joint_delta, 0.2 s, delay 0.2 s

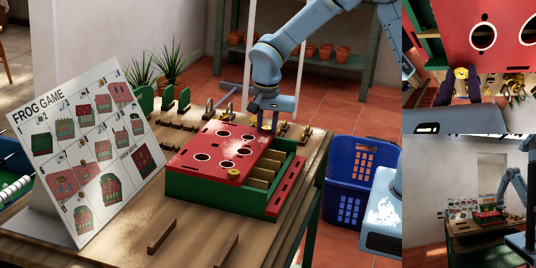R joints -28 24 -26 118 2 48 60, 480 55 110, 0 -1 -100, 98 17 0, 25. Torso joints 533. Camera 147 1438 730, 31 -85 -42, -93 -36 5

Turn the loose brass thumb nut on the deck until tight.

R395525346512598518929475
